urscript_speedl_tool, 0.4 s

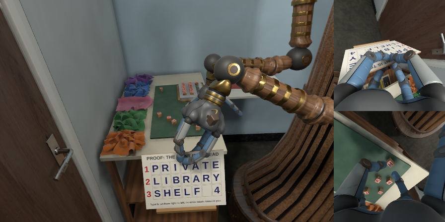R 176 635 889, 0 100 1, -22 0 -97, 28, tips 0 -24 179, 146 0 158, 0 23 179, -146 0 158. L 11 457 431, -50 76 -41, -61 -65 -46, 4, tips 0 12 175, 11 0 175, 0 -12 176, -11 -1 176. Base. Camera 1484, -5 55 83, 100 8 0

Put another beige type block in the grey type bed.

speedl(in_tool([0.013, -0.005, 0.027, 0.00, 0.02, 0.16]), a=5) # right
rq_move(218) # right
set_thumb([0.000, 0.000, 0.000]) # right
set_index([0.000, 0.000, 0.000]) # right
set_middle([0.000, 0.000, 0.000]) # right
set_ring([0.000, 0.000, 0.000]) # right
speedl(in_tool([0.000, 0.000, 0.000, 0.00, 0.00, 0.00]), a=5) # left
rq_move(255) # left
set_thumb([0.000, 0.000, 0.000]) # left
set_index([0.000, 0.000, 0.000]) # left
set_middle([0.000, 0.000, 0.000]) # left
set_ring([0.000, 0.000, 0.000]) # left
set_base([0.000, 0.000, 0.000])
